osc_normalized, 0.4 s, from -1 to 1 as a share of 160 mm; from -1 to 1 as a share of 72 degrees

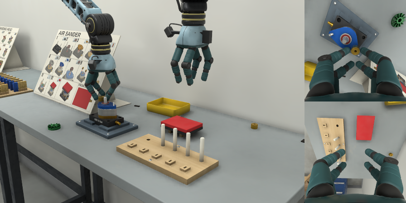R 424 -262 1069, 0 0 -100, 100 5 0, 44, tips 18 -30 131, 19 30 131, -19 31 131, -19 -31 131. L 358 43 973, 0 0 -100, -55 84 0, 21, tips 19 18 131, 19 -19 131, -19 -9 128, -19 9 128. Base. Camera -238 -785 1258, 67 68 -29, 71 -70 -1

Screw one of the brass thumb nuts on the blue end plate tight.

[0.000, 0.000, 0.000, 0.000, 0.000, 0.000, 0.21, 0.000, 0.000, 0.000, 0.000, 0.000, 0.000, 0.000, 0.000, 0.000, 0.000, 0.000, 0.000, -0.093, 0.032, 0.004, 0.006, -0.007, 0.675, 0.58, 0.000, 0.008, 0.001, 0.000, 0.000, 0.000, 0.000, -0.057, 0.016, 0.000, 0.058, 0.016, 0.000, 0.000, 0.000]
